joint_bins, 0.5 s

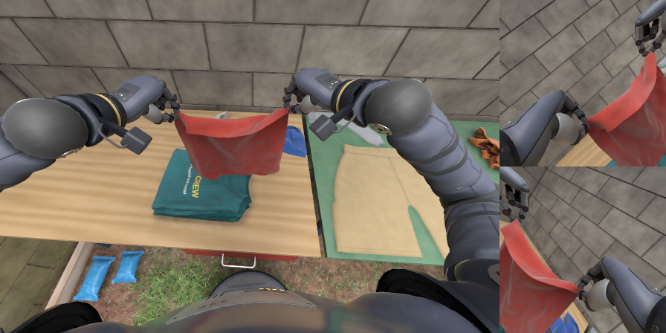R joints 44 48 -29 141 40 -77 40, 483 -131 1212, 45 21 -87, 78 37 50, 0, tips 11 42 122, 17 54 125, 7 45 63, -10 43 56, -22 42 51. L joints 63 61 -52 142 40 -65 55, 481 133 1212, 45 -21 -87, -78 37 -50, 0, tips 15 -40 123, 17 -52 124, 7 -45 63, -10 -43 56, -22 -42 51. Torso joints 796. Base. Head -5 55. Camera 122 -7 1496, 57 -5 -82, -9 -100 0

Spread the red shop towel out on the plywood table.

129 127 128 128 128 127 128 0 128 128 128 128 128 128 128 128 128 128 128 128 128 128 128 128 127 128 129 126 125 130 0 128 128 128 128 128 128 128 128 128 128 128 128 128 128 128 128 128 128 188 128 128
